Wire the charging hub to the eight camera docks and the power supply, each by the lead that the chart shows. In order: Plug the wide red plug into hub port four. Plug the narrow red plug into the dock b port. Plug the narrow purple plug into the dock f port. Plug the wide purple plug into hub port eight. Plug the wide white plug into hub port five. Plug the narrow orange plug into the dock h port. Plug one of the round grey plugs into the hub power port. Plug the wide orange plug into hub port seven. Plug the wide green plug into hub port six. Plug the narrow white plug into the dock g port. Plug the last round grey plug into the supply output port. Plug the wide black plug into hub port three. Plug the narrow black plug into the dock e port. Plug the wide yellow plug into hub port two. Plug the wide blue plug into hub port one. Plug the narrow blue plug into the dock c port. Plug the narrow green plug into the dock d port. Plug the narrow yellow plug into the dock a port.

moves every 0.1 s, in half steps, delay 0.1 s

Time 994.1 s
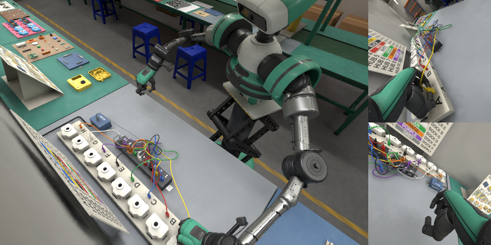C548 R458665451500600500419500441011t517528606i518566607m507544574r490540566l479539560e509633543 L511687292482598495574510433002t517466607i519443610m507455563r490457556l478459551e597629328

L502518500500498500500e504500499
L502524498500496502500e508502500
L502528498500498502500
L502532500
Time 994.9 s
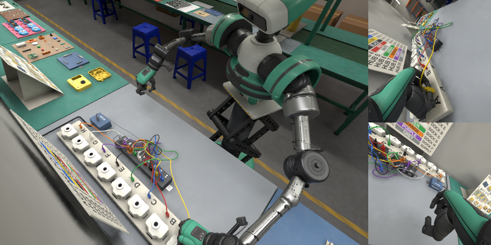C548 R458665451500600500419500441011t517528606i518566607m507544574r490540566l479539560e509633543 L511689292480598494575511434002t517465606i519443610m507455563r490457556l478459551e598629328

R467488491 L502516500t502490495i502510492m500501505r500501502l500500503
R438480485500506500500 L500508500t501503500i500496497m500499507r500502507l501502507
R414478482500508500500 L500502500500500500500t501507502i499491498m500501509r500502508
R396480480500510500500 L500496500t501509503i499490500m500502506r500501506l500501502
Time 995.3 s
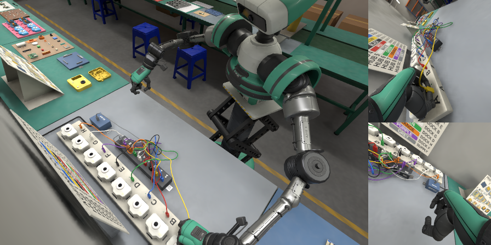C548 R450663449500600500418500443011t517528606i518566607m507544574r490540566l479539560e507634539 L511689292481598494575511435004t517466605i518440607m507455568r490459561l479460556e599629328

R390488481500512500500 L500492498t500506501m499501506r500500502l500500502
R390494479500512502500 L497490495i500498500r500500502
R394498479500512502500 L493486492t500500499i500501500m500499501
R417498484502508502500 L492472490m500500499l500500501
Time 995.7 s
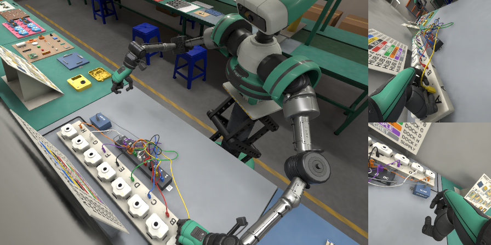C548 R425660445501600500413501450011t517528606i518566607m507544574r490540566l479539560e497635521 L510688291480598494575511435015t518474607i517432608m506456575r490460566l479461559e598629328

R445500490502506502500 L490454490
R474500497 L491432496500496500500
L492420507500490500500
L495422525500478498500
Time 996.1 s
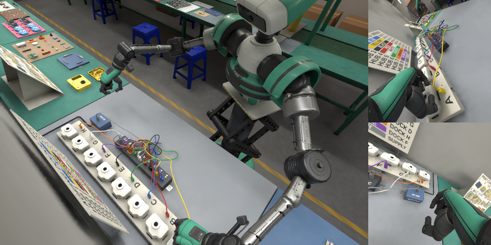C548 R418660443501600501412501453011t517528606i517566607m507544574r490540566l479539560e494633515 L508678290480598493576511436014t518474606i517433608m506457574r490460566l478461559e598626327

L494432546503466497500
L494446566507452497500
L495456579507442497500
L494470585508440500500
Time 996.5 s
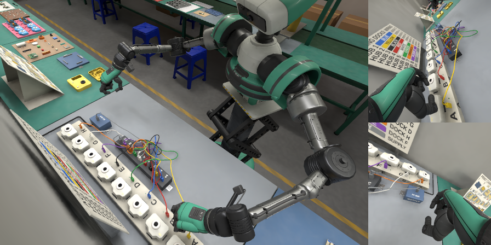C548 R418660443500600501412500453011t517528606i518566607m507544574r490540566l479539560e494634515 L507665299484598491590511458014t518474606i517433608m506457574r490460566l478461559e610620325

L494478585508442500500
L494488585508442500500
L494494585509440498500
L494498587508438500500
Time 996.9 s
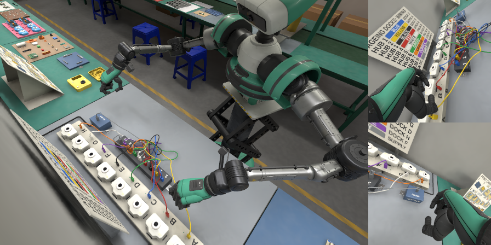C548 R418660443500600501412500453011t517528606i517566607m507544574r490540566l479539560e494634515 L507661318490599491599510503014t518474606i517433608m506457574r490460566l478461559e620611325

L494498587508438500500
L494498585506438499500e458532497
L494498585507436497500
L492498584507436497500
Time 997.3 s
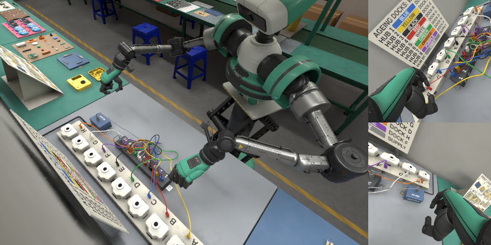C548 R418660443500600501412500453011t517528606i518566607m507544574r490540566l479539560e494634515 L506661334494599492592509539014t518474606i517433608m506457574r490460566l478461559e616615325

L494498587509436498500
L494498587509438498500
L496500587509438498500
L495502583507442495500
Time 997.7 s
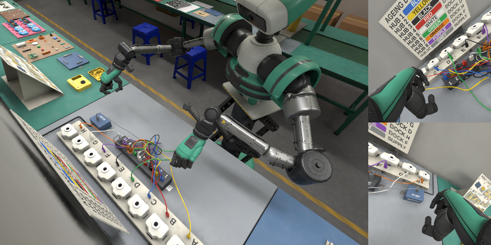C548 R418660443500600501412500453011t517528606i518566607m507544574r490540566l479539560e494634515 L505661353497600497563504577014t518474606i517433608m506457574r490460566l478461559e593630329

L494500576507448495500e392514534
L493500562505462495500e416464513
L496498538503474497500e442434496
L501500516502486498500e471452494
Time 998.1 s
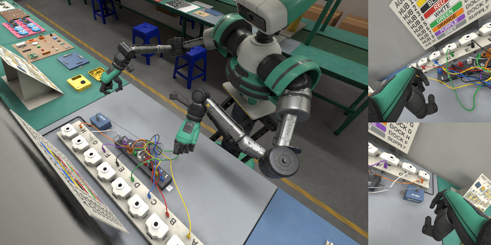C548 R418660443500600501412500453011t517528606i518566607m507544574r490540566l479539560e494634515 L504661365499600499541501591014t518474606i517433608m506457574r490460566l478461559e579631333

hold
hold
L500498500500500498500
hold
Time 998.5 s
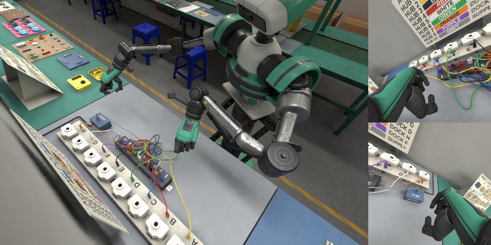C548 R418660443500600501412500453011t517528606i517566607m507544574r490540566l479539560e494634515 L504661366499600500537500593014t518474606i517433608m506457574r490460566l478461559e575625332

L500500500
hold
hold
L500502498
hold
